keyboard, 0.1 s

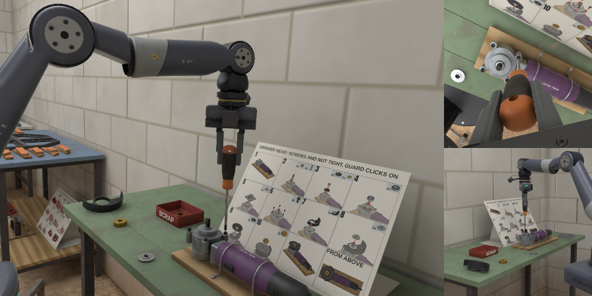R 26 157 752, 1 100 0, 100 -1 -9, 31. Camera 411, 1 17 98, 100 -6 0

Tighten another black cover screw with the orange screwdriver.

> a1 q12 x31
